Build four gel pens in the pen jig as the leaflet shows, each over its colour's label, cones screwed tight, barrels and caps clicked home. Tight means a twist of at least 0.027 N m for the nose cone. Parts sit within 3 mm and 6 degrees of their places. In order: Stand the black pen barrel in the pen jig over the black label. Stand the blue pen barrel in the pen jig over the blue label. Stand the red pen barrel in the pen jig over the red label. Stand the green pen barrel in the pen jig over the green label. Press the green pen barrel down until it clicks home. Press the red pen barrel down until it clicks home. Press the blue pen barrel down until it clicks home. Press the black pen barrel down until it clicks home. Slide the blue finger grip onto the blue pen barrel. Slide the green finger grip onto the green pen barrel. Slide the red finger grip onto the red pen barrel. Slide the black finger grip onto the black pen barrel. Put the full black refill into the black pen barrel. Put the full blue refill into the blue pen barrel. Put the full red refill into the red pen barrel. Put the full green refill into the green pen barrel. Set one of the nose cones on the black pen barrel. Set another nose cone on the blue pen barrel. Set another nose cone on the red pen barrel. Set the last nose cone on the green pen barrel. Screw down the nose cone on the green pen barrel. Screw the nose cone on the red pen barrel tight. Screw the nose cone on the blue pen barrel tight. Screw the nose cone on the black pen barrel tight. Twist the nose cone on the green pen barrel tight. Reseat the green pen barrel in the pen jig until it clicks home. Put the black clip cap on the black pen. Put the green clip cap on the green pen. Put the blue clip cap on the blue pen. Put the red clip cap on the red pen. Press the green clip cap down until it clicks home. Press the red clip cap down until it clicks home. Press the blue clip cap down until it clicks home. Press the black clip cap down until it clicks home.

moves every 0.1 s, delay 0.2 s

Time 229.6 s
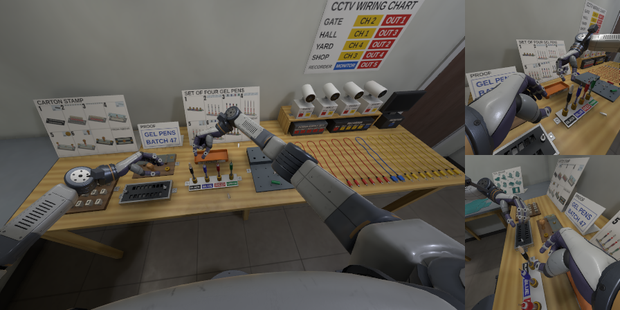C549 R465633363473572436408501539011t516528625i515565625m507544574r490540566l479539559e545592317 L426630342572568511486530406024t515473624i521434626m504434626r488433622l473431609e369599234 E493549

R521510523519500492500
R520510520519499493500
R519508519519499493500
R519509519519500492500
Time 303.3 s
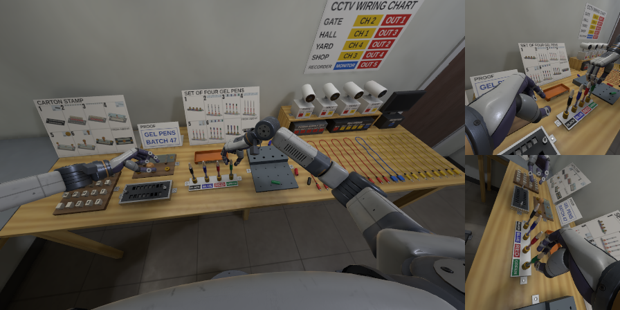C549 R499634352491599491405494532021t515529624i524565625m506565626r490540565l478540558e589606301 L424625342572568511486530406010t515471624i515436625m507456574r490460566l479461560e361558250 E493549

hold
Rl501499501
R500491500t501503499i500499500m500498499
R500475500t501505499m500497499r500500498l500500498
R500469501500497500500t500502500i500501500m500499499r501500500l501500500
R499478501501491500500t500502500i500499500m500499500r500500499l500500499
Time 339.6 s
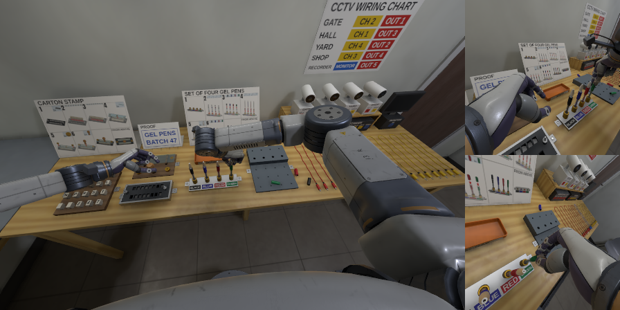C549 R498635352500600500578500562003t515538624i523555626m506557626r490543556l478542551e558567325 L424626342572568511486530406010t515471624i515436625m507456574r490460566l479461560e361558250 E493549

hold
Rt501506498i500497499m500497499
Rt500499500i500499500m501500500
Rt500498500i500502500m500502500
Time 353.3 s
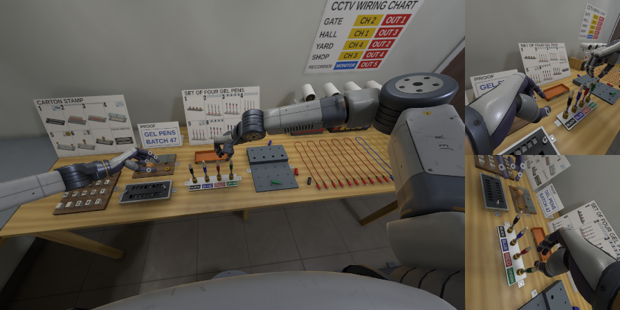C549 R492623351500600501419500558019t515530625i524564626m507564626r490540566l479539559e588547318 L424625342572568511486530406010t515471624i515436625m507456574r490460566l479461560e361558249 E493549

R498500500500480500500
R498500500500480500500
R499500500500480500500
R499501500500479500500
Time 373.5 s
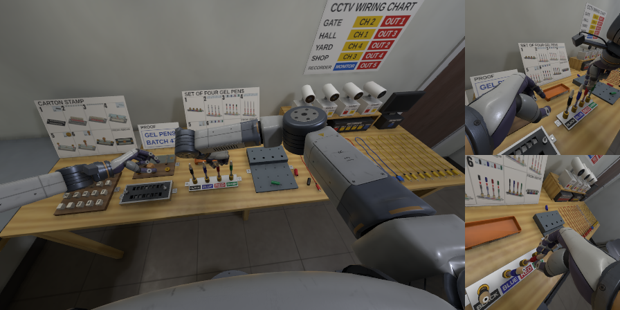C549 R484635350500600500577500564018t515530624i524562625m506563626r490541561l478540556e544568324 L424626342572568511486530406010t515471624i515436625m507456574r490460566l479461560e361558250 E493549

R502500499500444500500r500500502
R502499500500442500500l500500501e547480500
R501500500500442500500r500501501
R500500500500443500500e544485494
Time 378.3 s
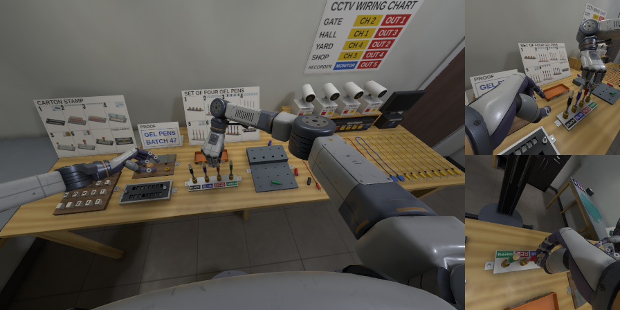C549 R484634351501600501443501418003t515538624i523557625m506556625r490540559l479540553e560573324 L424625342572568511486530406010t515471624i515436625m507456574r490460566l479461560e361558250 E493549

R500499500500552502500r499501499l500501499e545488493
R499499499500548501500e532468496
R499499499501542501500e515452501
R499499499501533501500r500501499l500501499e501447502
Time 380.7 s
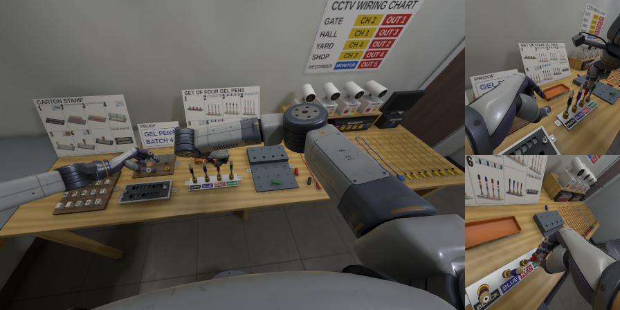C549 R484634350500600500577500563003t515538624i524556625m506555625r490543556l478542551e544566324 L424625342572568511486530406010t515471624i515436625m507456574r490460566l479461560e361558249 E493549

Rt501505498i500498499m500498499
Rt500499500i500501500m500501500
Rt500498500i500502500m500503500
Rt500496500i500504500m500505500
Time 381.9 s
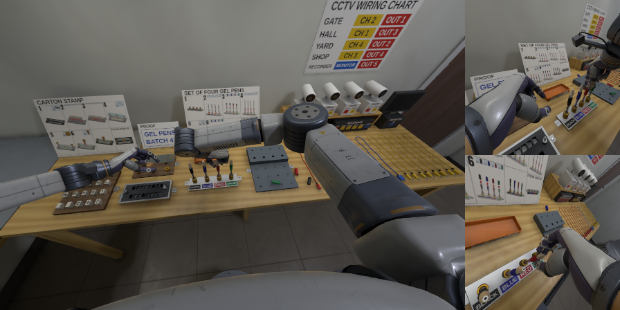C549 R484634350500600500573500568017t515531624i524563625m506563625r490540563l478540556e545566324 L424625342572568511486530406010t515471624i515436625m507456574r490460566l479461560e361558249 E493549

R502499500500442500500e548480499
R501500499500443500500l501500501
R500500500500443501500e544487494
R500500500500443501500l500499501
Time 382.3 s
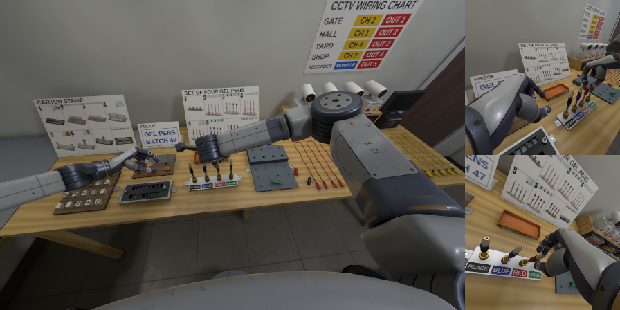C549 R484634350500600500507500600017t515531624i524563625m507563625r490540566l478540558e561558325 L424624342572568511486530406010t515471624i515436625m507456574r490460566l479461560e361558249 E493549

R501499501500450501500
R501500500500460501500e510480496
R500499501499467501500
R499499501499470500500e491473499
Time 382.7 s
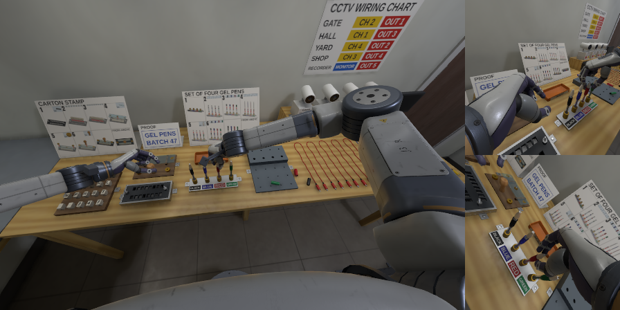C549 R484635350501600500430500572017t515531624i524563625m507563625r490540566l478539560e577552322 L424626342572568511486530406010t515471624i515436625m507456574r490460566l479461560e361559250 E493549

R499498502500473501500
R500499502501476501500e501502500
R500500501500477500500e513529500
R500501501500476500500
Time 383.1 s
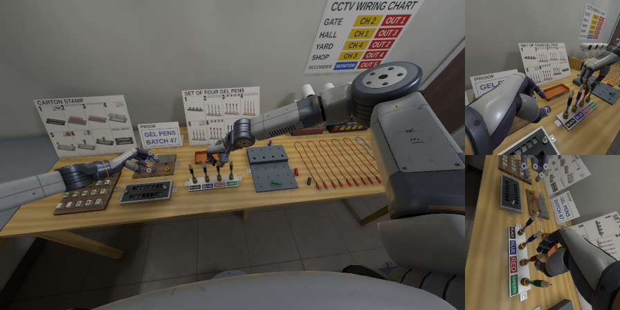C549 R484634350501600500409501542017t515531624i524563625m507563625r490540566l478539560e575544322 L424625342572568511486530406010t515471624i515436625m507456574r490460566l479461560e361558250 E493549

R501501501500475500500e512546498
R500500500500469500500e503552498
R500500500500461500500e492553498
R500501500500454500500
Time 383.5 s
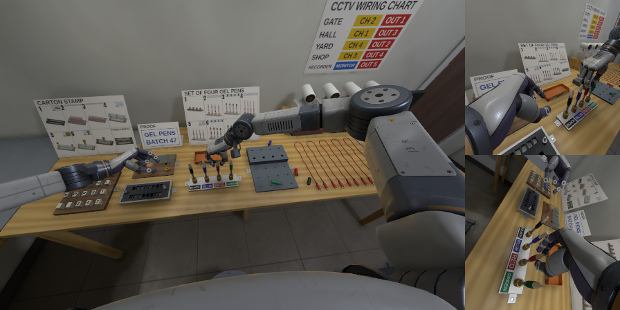C549 R484634351500600500400500505017t515531624i524563625m507563625r490540566l478539560e579563322 L424625342572568511486530406010t515471624i515436625m507456574r490460566l479461560e361558249 E493549

R500501501500448500500
R499500501500444500500
R498500500500442500500e436500507
R498500500500442499500
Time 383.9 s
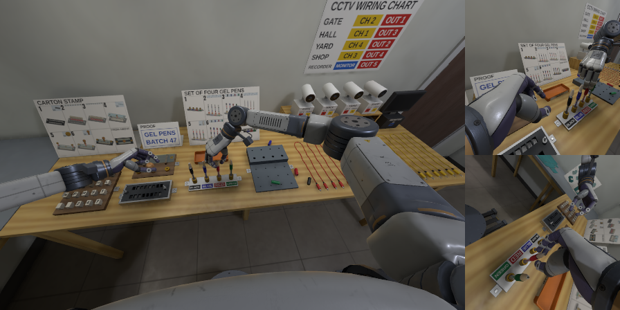C549 R484634351500600500418500443017t515531624i524563625m507563625r490540566l478539560e565574323 L424625342572568511486530406010t515471624i515436625m507456574r490460566l479461560e361558249 E493549

R498499500501442499500
R499500500501442499500
R500499501502442499500e442489491
R500499501502450498500
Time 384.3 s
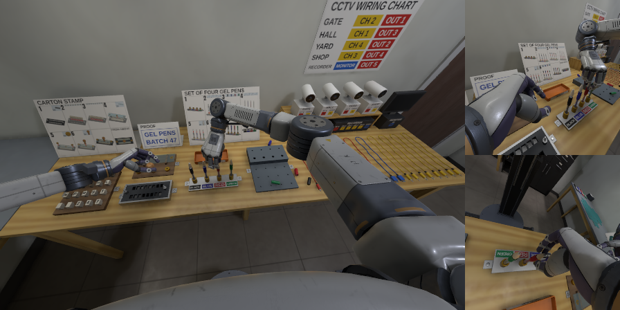C549 R484634351498600499485499401017t515531624i524563625m507563625r490540566l478539560e540573323 L424625342572568511486530406010t515471624i515436625m507456574r490460566l479461560e361558249 E493549

R500498501502471498500
R500500501501490498500
hold
R501500501
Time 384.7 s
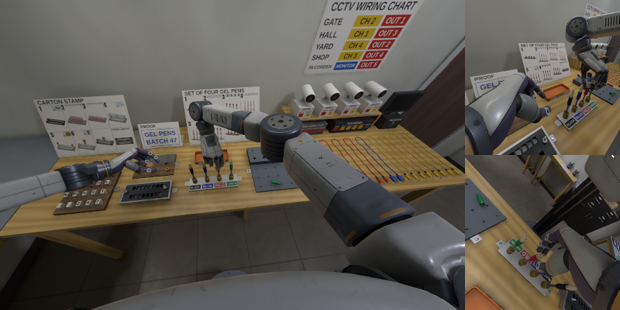C549 R484634351499600499539500408017t515531624i524563625m507563625r490540566l478539560e529570320 L424625342572568511486530406010t515471624i515436625m507456574r490460566l479461560e361558250 E493549

hold
hold
Rt500504500i500498500m500497500
Rt500505500i500496500m500495500
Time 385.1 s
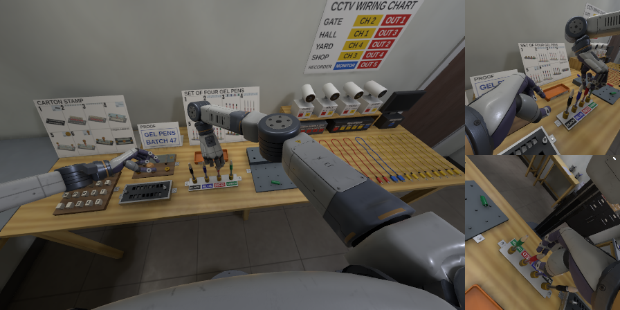C549 R484634351500600500539500408017t515531624i524563625m507563625r490540566l478539560e528570320 L424625342572568511486530406010t515471624i515436625m507456574r490460566l479461560e361558250 E493549

Rt500505500m500495500
Rt500505500i500496500m500495500
Rt500505500i500496500m500495500
Rt501500500i500496500m500499500
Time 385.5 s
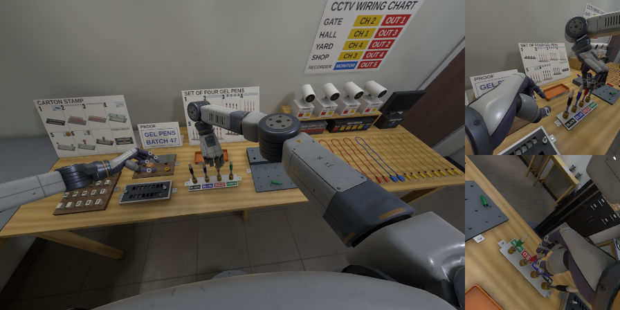C549 R484634351500600500539500408008t515536624i524559625m507558625r490540566l478539560e528570320 L424625342572568511486530406010t515471624i515436625m507456574r490460566l479461560e361558250 E493549

Rt500502499i500499500m500498499
Rt501507498i499499499m499497498
Rt501511497i499498499m499495498r500500497l501501497
Ri499497499
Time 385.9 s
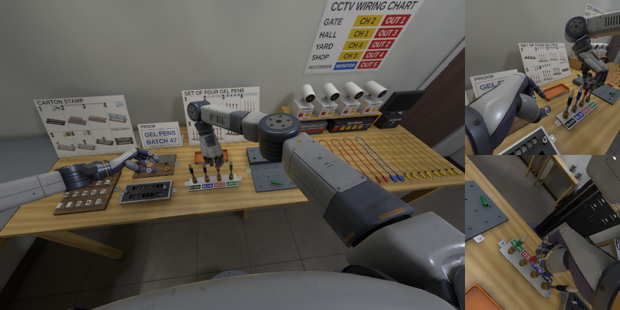C549 R484634351500600500539500408005t515537625i524557625m507557626r490540566l478539560e528570320 L424625342572568511486530406010t515471624i515436625m507456574r490460566l479461560e361558250 E493549

R500500500500501500500t500508497r500500497
R500500500500518500500r500500497l500500498
R501501500500540500500i499496499l500500498
R502501501500553500500r500500497l500501498e549506510
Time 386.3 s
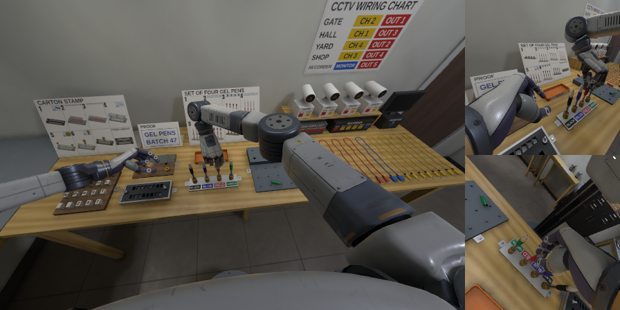C549 R484634351500600500537500407004t515538624i524557625m506556625r490540563l479540557e528570320 L424625342572568511486530406010t515471624i515436625m507456574r490460566l479461560e361558250 E493549

R502500501500557501500t501509497i499495498m500496498r500500497l501501498
R501500500500557501500t501510497l500501498e567505505
R501500500500558501500t501511497i499495498m500495498r500501497l500501498
R500500499500557501500l500501498e565501496
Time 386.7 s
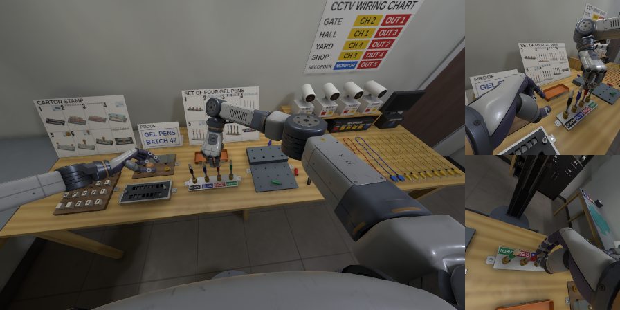C549 R484634351501600501465501406003t514538624i524556625m506556625r490540559l479541554e545572324 L424625342572568511486530406010t515471624i515436625m507456574r490460566l479461560e361558250 E493549

R500500499500557501500
R501500499500554501500r499501499e551489492
R500500500501550501500e537475495
R499500500501544501500e521457499
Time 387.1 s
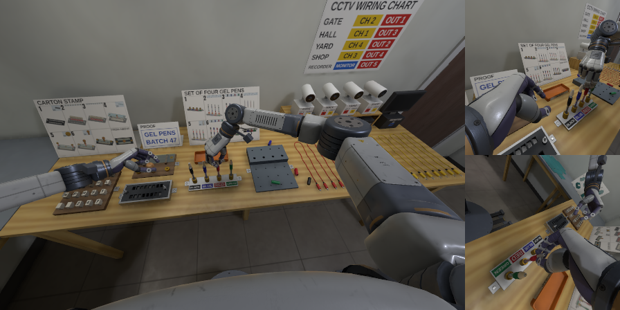C549 R484634351501600500409501459002t514539624i524556625m506556625r490541557l478542551e570573323 L424625342572568511486530406010t515471624i515436625m507456574r490460566l479461560e361558250 E493549

R499500499500534501500e506451502
R499500500500527501500e498455501
R499500500500523501500t501509497r500501499e491462501
R500500500500523501500t501507498i499497499m500496499e486461500
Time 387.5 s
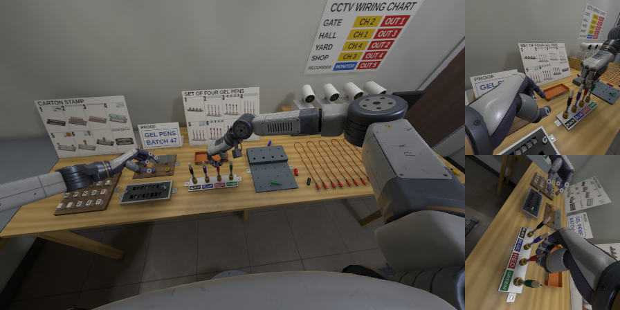C549 R485635351501600500401501514002t514539624i524556625m506556625r490542556l478542551e580559322 L424626342572568511486530406010t515471624i515436625m507456574r490460566l479461560e361558250 E493549

R500500500499524500500m500497499
R499500500499525500500
R499500500500526500500
R500500500500527500500
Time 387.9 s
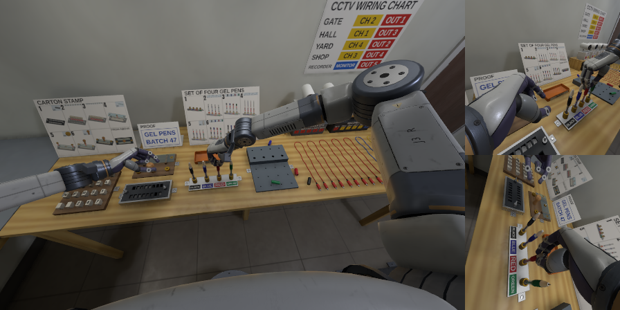C549 R485634350500600500413501549003t514538625i524556625m506556626r490543556l478542551e575543322 L424625342572568511486530406010t515471624i515436625m507456574r490460566l479461560e361558250 E493549

R500500501500529500500t501510497i499496499m500496498
R499500501500539500500t501511496i499495498m500495497e490516504
R498500500500550500500t501510497m500496498
R498500500501556500500t501508497i499496498e463515508
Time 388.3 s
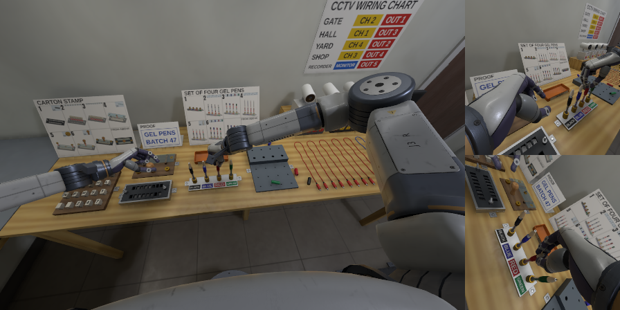C549 R484634350500600499442501581003t514538624i524556625m506555625r490543556l478542551e574550323 L424624342572568511486530406010t515471624i515436625m507456574r490460566l479461560e361558249 E493549

R499500501501558500500t501510497e456513507
R499500501500558500500t502511496i498496499m500495498
R499500500500558500500t502512496e452517502
R499500500499557499500
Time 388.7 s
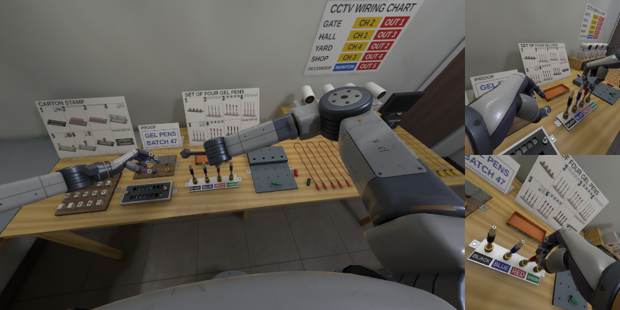C549 R484636350499600500507500600003t514538624i524556625m506555625r490543556l478542551e563557325 L424626342572568511486530406010t515471624i515436625m507456574r490460566l479461560e361559250 E493549

R499499501499553499500i499495498
R499499500499535499500
R500500500500515499500e486501498
hold
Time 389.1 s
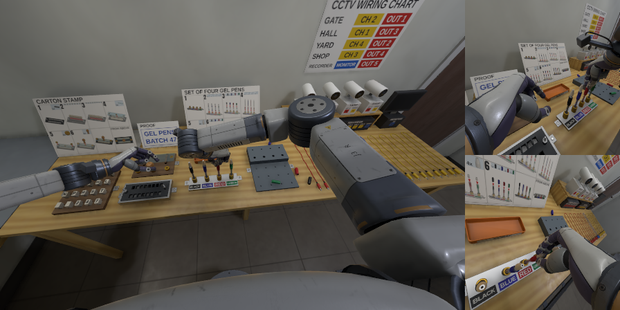C549 R484633350499600500574500568003t514538624i523556625m507556625r490543556l478542551e546562325 L424624342572568511486530406010t515471624i515436625m507456574r490460566l479461560e361557249 E493549

hold
Rt502510497i499496499m499496498
Rt501505498i500498499m500498499
Rt499500500i500499500m501500500
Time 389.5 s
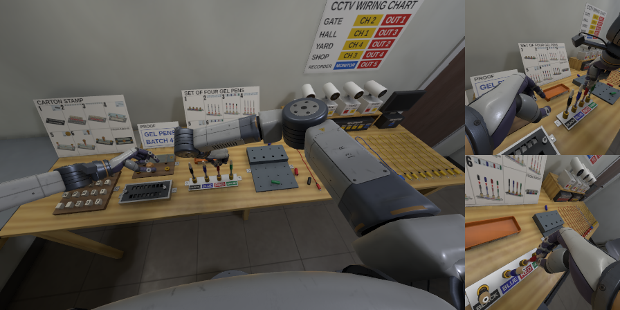C549 R484634350500600501577499563003t514538624i523556625m507556625r490543556l478542551e543563325 L424624342572568511486530406010t515471624i515436625m507456574r490460566l479461560e361558250 E493549

Rt500498500i500502500m501502500
Rt500496500i500504500m500504500
Rt501494500i500507500m500507500r500499502l500499502
Rm499506500r500497503l500500503
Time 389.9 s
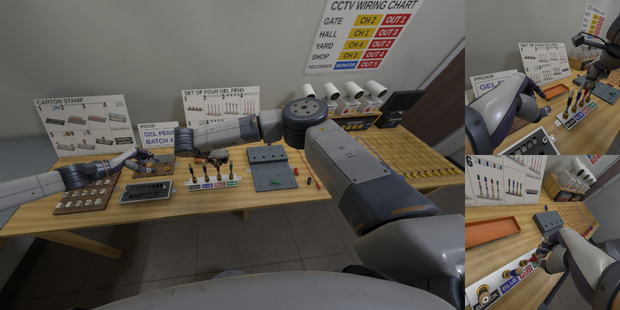C549 R484634350500600500577500563007t514535625i524557625m507557626r490543556l478542551e543563325 L424624342572568511486530406010t515471624i515436625m507456574r490460566l479461560e361558249 E493549

Rt501498500i500502500m499503500r500498506l500499504
Rr500499504
R500500500500488500500l501498504
R500500500500467500500r500500502
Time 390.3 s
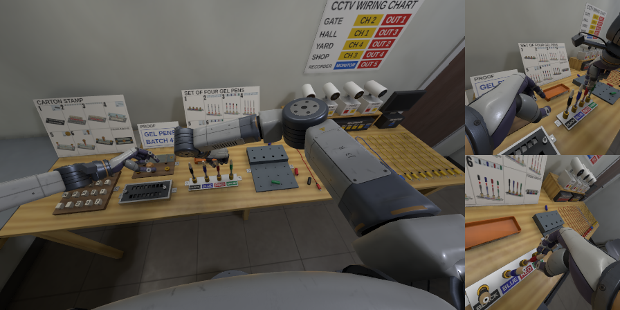C549 R484634350500600500577500563017t515531625i524563625m506563625r490540561l478541555e543563325 L424624342572568511486530406010t515471624i515436625m507456574r490460566l479461560e361558249 E493549

R501500500500451500500r500500502l501499503e537482504
R502500500500444500500r500500502
R502499500500442500500r500500502e548483500
R502499500500443500500r500500502
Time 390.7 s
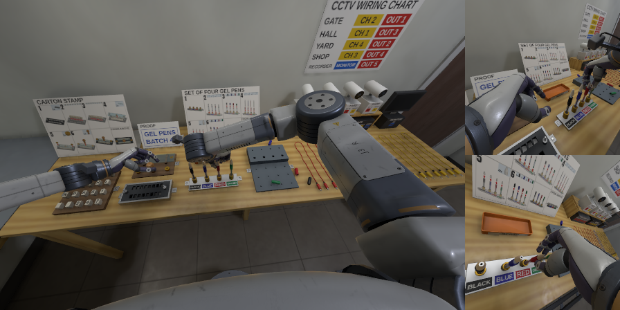C549 R484633350500600500539500592017t515531625i524562625m506563625r490540564l479539559e550559325 L424624342572568511486530406010t515471624i515436625m507456574r490460566l479461560e361557249 E493549

R501500500500443501500e544485494
R501502499499442500500
R501499500500449501500
R501498501500460501500e515483495
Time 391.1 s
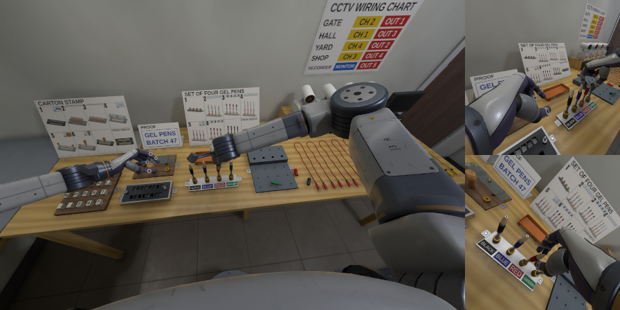C549 R484635350501600500451501587017t515531625i524562625m506563625r490540566l479539559e572552324 L424625342572568511486530406010t515471624i515436625m507456574r490460566l479461560e361558250 E493549

R501500501499468501500e500475497
R499500501499472500500e489469498
R499500501500474501500
R500499502501477501500e499498500
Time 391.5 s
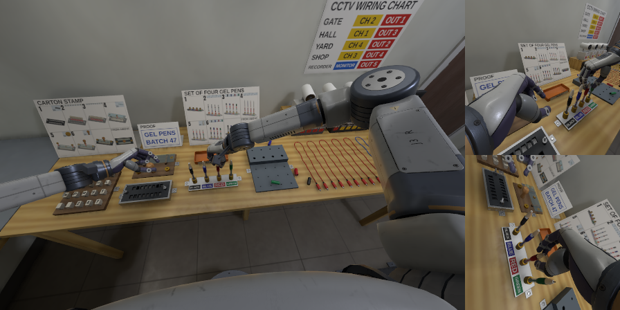C549 R484634350501600500415501552017t515531625i524562625m506563625r490540566l479539559e574543322 L424625342572568511486530406010t515471624i515436625m507456574r490460566l479461560e361558250 E493549

R500499502501479500500e513523501
R501501501500479500500
R501501500499479500500e516544500
R501500500500478500500e512545498
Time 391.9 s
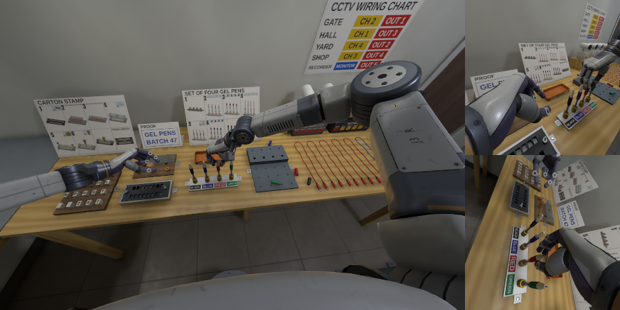C549 R484634351500600501404500528017t515531625i524562625m506563625r490540566l479539559e575544322 L424625342572568511486530406010t515471624i515436625m507456574r490460566l479461560e361558250 E493549

R500500500500470500500e504551498
R500500501500461500500e491554498
R500501501500453500500
R500501501500448500500
